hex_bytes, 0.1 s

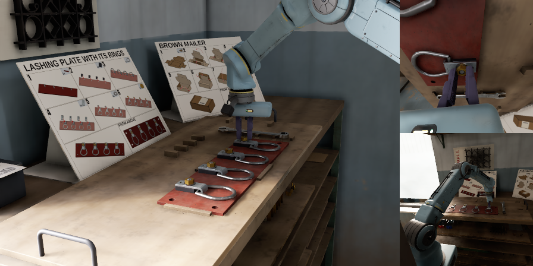R 105 318 1142, 1 100 0, -97 1 25, 16. Base. Camera 1187, 0 26 96, 100 2 0

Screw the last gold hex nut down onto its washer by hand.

7EC7F98018007F5A9FFFF800800800
